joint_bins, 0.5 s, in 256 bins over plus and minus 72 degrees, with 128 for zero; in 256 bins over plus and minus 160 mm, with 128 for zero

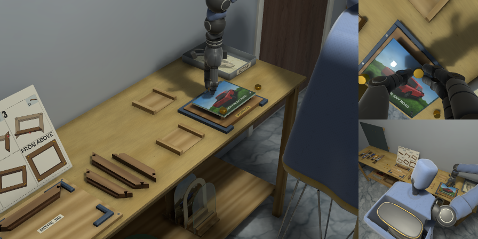R joints 114 33 -131 116 -57 6 -145, 680 -182 71, 1 1 -100, 69 -73 0, 20, tips 0 -23 177, 15 20 178, -15 20 178. Torso joints 651. Base. Camera -494 1402 1253, 53 -63 -56, -76 -65 0

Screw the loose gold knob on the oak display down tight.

127 129 130 128 126 127 130 3 128 130 127 128 123 127 128 124 127 128 128 128 128
